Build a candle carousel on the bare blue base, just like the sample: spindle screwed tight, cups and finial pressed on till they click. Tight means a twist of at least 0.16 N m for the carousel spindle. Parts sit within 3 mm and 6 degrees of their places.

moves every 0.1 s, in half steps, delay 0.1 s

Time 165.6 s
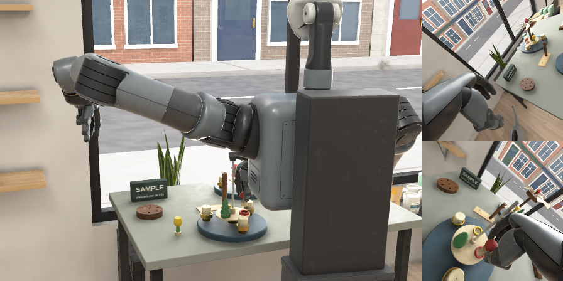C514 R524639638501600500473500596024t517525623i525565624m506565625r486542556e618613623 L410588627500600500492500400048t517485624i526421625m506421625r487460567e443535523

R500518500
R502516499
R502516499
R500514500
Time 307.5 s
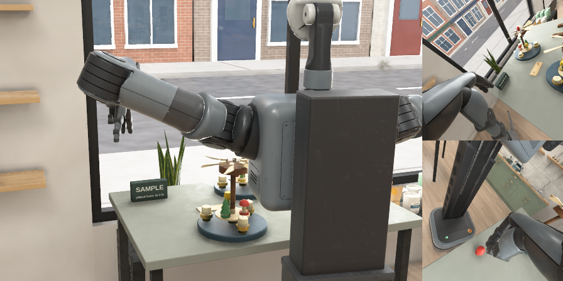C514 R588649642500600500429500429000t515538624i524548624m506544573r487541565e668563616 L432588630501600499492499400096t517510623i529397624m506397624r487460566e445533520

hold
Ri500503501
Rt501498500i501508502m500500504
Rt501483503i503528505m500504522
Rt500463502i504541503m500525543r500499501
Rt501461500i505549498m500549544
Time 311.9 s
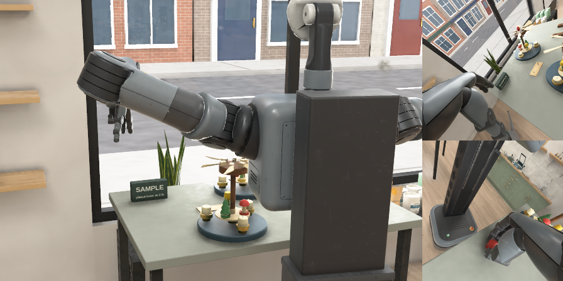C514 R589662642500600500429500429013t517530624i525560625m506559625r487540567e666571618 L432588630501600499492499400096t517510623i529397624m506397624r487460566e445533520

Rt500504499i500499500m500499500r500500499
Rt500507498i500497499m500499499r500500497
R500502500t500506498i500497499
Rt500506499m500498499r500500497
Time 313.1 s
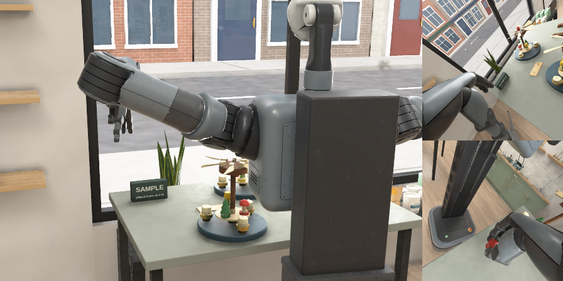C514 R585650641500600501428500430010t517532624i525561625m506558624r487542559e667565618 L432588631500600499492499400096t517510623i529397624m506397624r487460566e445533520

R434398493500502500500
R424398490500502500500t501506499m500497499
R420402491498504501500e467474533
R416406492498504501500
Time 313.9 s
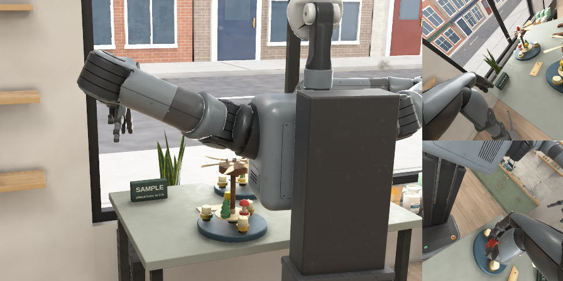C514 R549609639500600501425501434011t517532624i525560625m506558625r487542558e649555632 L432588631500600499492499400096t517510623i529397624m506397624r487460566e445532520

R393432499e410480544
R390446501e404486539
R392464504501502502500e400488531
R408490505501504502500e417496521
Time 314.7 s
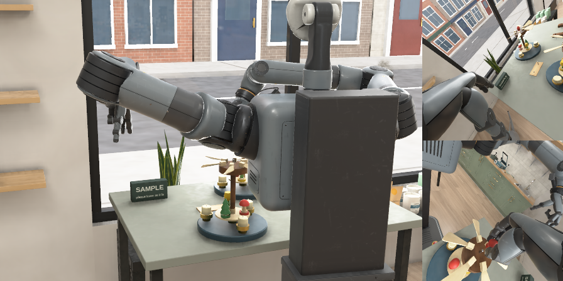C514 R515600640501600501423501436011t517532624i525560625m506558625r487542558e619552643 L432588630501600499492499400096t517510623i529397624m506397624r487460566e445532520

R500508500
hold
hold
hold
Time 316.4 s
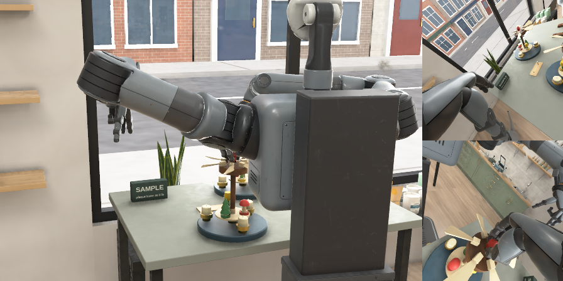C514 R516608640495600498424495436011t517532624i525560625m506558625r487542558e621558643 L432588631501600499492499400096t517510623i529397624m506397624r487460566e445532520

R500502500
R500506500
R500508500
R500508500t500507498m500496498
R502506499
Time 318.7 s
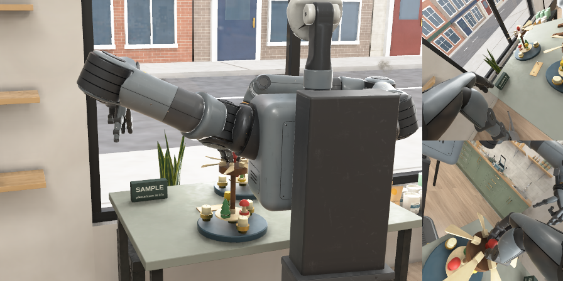C514 R516609640495600498424495436016t517529624i525563625m506560624r487542558e621558643 L432588631501600499492499400096t517510623i529397624m506397624r487460566e445532520

Rt500498500m500505500
Rt500498500i500502500m500505500
hold
Rt500497500i500502500m500504501
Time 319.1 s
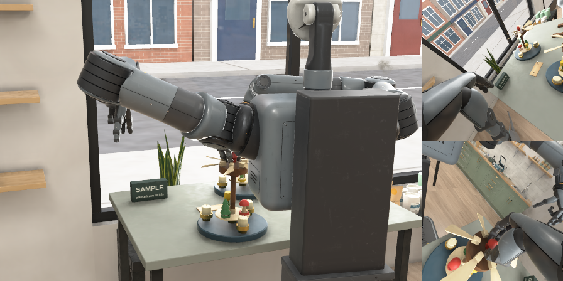C514 R516609640495600498424495436019t517529623i525565624m506564623r487542561e621558643 L432588631501600499492499400096t517510623i529397624m506397624r487460566e445532520

hold
Rt501496500
Rm500504502
R500498500t501496501
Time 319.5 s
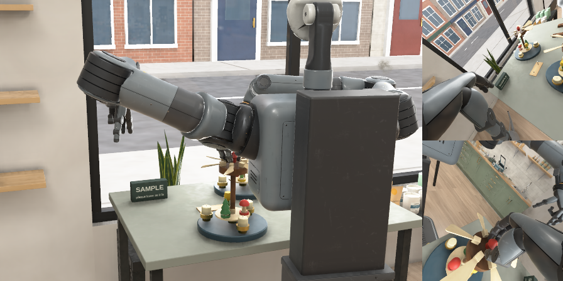C514 R516609640495600498424495436020t517529623i525566624m506565623r487542561e621558643 L432588631501600499492499400096t517510623i529397624m506397624r487460566e445532520

R500486500t501495501
R502470499
R503450500500502500500t500499500i500499500m500501500r500500501e503472498
R508436501502506499500t499502500m500498499r500499503e509464495
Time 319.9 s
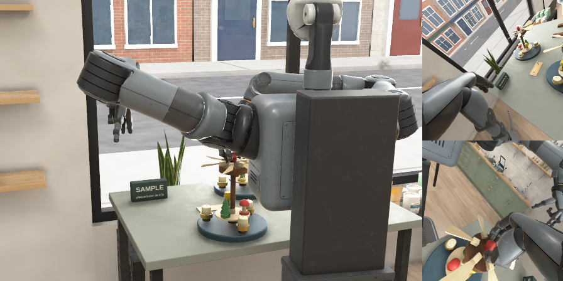C514 R516605640495600498424495436026t518525624i525567625m506568625r487542561e622555643 L432588631501600499492499400096t517510623i529397624m506397624r487460566e445532520

R526436505502512499500t499503500r500499504e528466491
R549444511500518500500e555468483
R577456519499526498500r500500502e582472472
R601470526499534498500e604476458
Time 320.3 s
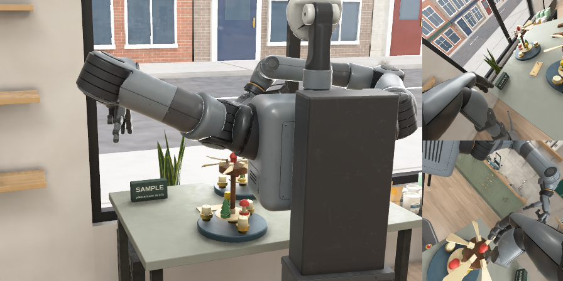C514 R523592642495600499417496445022t517527624i525566624m506566624r487541565e633548639 L432588630501600499492499400096t517510623i529397624m506397624r487460566e445532520

R612486528500542497500r500500501e616478441
R615498528500546497500e614482428
R614504526500550497500e602480416
R612506528499552496500
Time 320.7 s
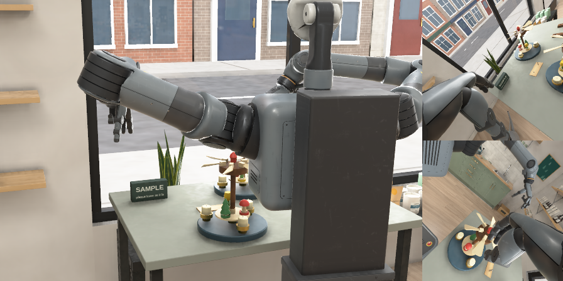C514 R547589648496600501403497474022t517527624i525566624m506566624r487541566e658544623 L432588631501600499492499400096t517510623i529397624m506397624r487460566e445532520

R613510529498552497500
R613510529498550497500
R613506529499550496500
R613504529500548497500
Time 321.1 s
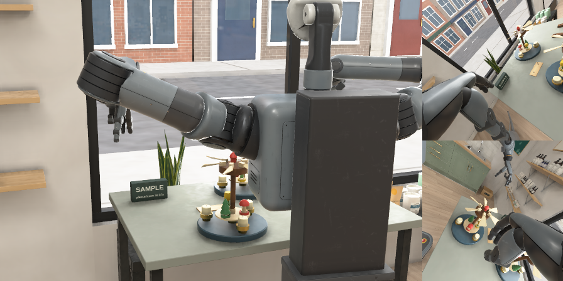C514 R572591654498600501401498513022t517527624i525566624m506566624r487541566e673541602 L432588631501600499492499400096t517510623i529397624m506397624r487460566e445533520

R612498528500542497500
R605494525498536497500
R590492522499528498500
R573492520499518498500
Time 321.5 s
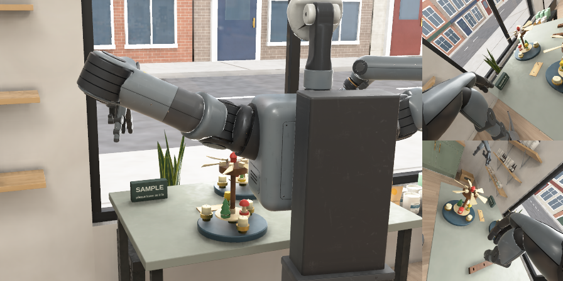C514 R596590660500600500409499543022t517527624i525566624m506566624r487541566e678538584 L432588630501600499492500400096t517510623i529397624m506397624r487460566e445533520

R549492515499510498500
R527494509499506498500
R512496503
hold
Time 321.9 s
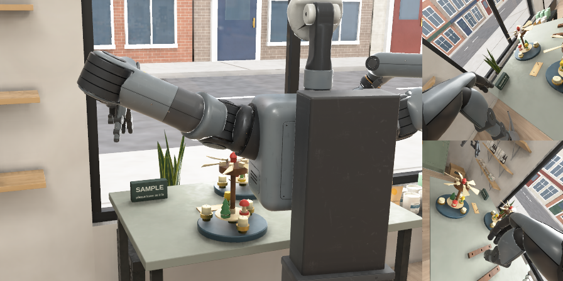C514 R605589662500600500413500549022t517527624i525566624m506566624r487541566e678537580 L432588631501600499492499400096t517510623i529397624m506397624r487460566e445532520

hold
hold
hold
hold
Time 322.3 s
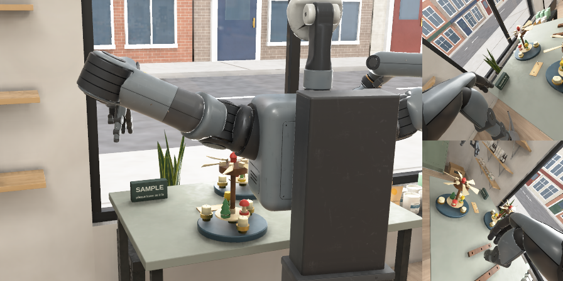C514 R605589662500600500413500549022t517527624i525566624m506566624r487541566e678537580 L432588630501600499492499400096t517510623i529397624m506397624r487460566e445532520

hold
hold
hold
hold
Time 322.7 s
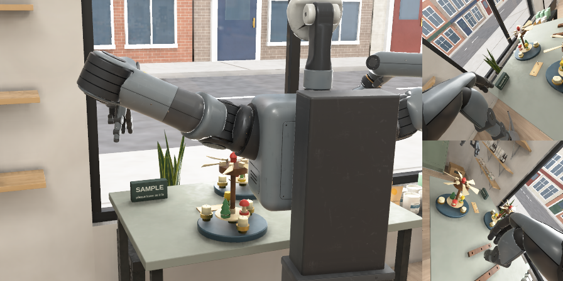C514 R605589662500600500413500549022t517527624i525566624m506566624r487541566e678537580 L432588630501600499492499400096t517510623i529397624m506397624r487460566e445532520

hold
hold
hold
hold
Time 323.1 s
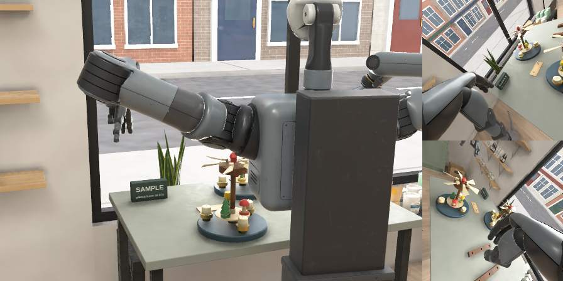C514 R605589662500600500413500549022t517527624i525566624m506566624r487541566e678537580 L432588630501600499492499400096t517510623i529397624m506397624r487460566e445532520

done
